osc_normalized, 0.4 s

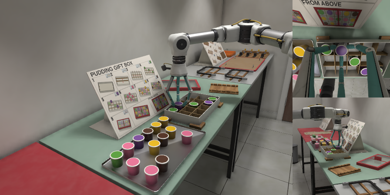R 595 -208 56, 0 0 -100, -56 -83 0, 40, tips 0 -25 199, 23 14 200, -23 14 199. Base. Camera 204 710 482, 50 -79 -37, -85 -52 -4

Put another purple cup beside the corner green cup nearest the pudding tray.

[0.004, 0.007, -0.012, 0.006, -0.001, 0.007, 0.71, 0.000, 0.000, 0.000, 0.000, 0.000, 0.000, 0.000, 0.000, 0.000, 0.000, 0.000, 0.000]
